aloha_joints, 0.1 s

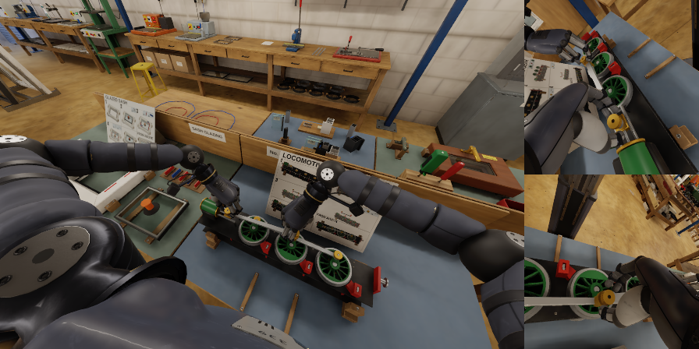R joints 72 13 -90 87 110 -80 -84, 380 46 183, 0 0 -100, -90 44 0, 31, tips 15 24 125, 24 70 125, 6 70 125, -10 40 66, -21 39 59. L joints 79 83 -104 118 114 -51 -72, 350 287 181, 0 0 -100, 0 100 0, 31, tips 16 -23 125, 24 -70 126, 6 -70 125, -10 -41 66, -22 -39 60. Torso joints 850. Base. Camera 121 36 720, 60 30 -74, 45 -89 0
[1.382, 1.448, -1.824, 2.058, 1.994, -0.890, -1.261, 0.33, 0.016, -0.023, 0.125, 0.024, -0.070, 0.126, 0.006, -0.070, 0.125, -0.010, -0.041, 0.066, -0.022, -0.039, 0.060, 1.257, 0.226, -1.569, 1.517, 1.913, -1.390, -1.474, 0.32, 0.015, 0.024, 0.125, 0.024, 0.070, 0.125, 0.006, 0.070, 0.125, -0.010, 0.040, 0.066, -0.021, 0.039, 0.059, 0.850, 0.000, 0.000, 0.000]

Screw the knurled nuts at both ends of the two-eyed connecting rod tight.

[1.354, 1.550, -1.841, 2.178, 1.779, -0.660, -0.844, 0.32, 0.016, -0.024, 0.125, 0.024, -0.070, 0.126, 0.006, -0.070, 0.125, -0.010, -0.041, 0.066, -0.021, -0.039, 0.060, 1.287, 0.108, -1.605, 1.393, 1.938, -1.587, -1.781, 0.32, 0.015, 0.024, 0.125, 0.024, 0.070, 0.125, 0.006, 0.071, 0.125, -0.010, 0.040, 0.065, -0.021, 0.039, 0.060, 0.850, 0.000, 0.000, 0.000]
